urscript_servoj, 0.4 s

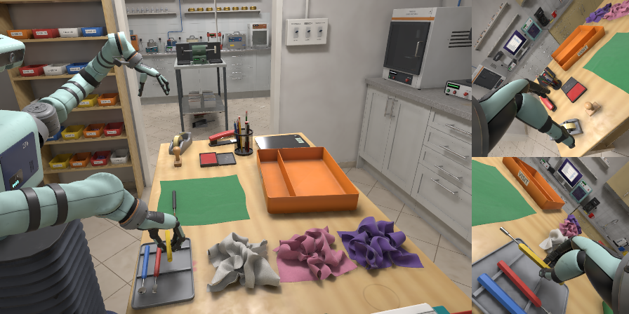R joints 96 90 -92 116 -123 49 -139, 532 -291 973, 4 8 -100, 99 12 5, 7, tips 12 28 105, 17 48 105, 3 49 105. L joints 91 94 -41 112 128 -110 79, 463 316 1196, 0 0 -100, -100 0 0, 81, tips 13 10 103, 18 -89 104, 3 -90 105. Torso joints 215. Base. Camera 625 -868 1448, 11 90 -41, 99 -13 -3
servoj([1.6691, 1.5791, -1.6003, 2.0255, -2.1529, 0.8602, -2.4209]) # right
rq_move(231) # right
set_thumb([0.012, 0.028, 0.105]) # right
set_index([0.017, 0.048, 0.105]) # right
set_middle([0.003, 0.049, 0.105]) # right
servoj([1.5850, 1.6397, -0.7159, 1.9513, 2.2305, -1.9220, 1.3781]) # left
rq_move(0) # left
set_thumb([0.013, 0.010, 0.103]) # left
set_index([0.018, -0.089, 0.104]) # left
set_middle([0.003, -0.090, 0.105]) # left
set_torso([0.215])
set_base([0.000, 0.000, 0.0000])

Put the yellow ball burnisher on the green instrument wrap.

servoj([1.7222, 1.3697, -1.5755, 2.0620, -2.3759, 1.0846, -2.1976]) # right
rq_move(255) # right
set_thumb([0.014, 0.037, 0.102]) # right
set_index([0.017, 0.043, 0.104]) # right
set_middle([0.003, 0.047, 0.105]) # right
servoj([1.5812, 1.6408, -0.7154, 1.9521, 2.2283, -1.9176, 1.3753]) # left
